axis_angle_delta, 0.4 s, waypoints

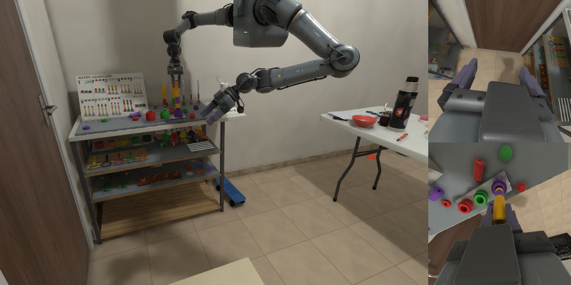R 392 -297 1043, 0 0 -100, -97 23 0, 27. L 357 320 1024, 78 0 -62, 0 -100 0, 94. Base. Camera 584 1218 1326, -25 -88 -41, -96 28 0

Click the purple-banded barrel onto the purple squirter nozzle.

right position: 0.1 -0.1 -0.9; gripper: 0.0
left position: 0.0 0.0 0.0
base: 0.0 0.0 0.0
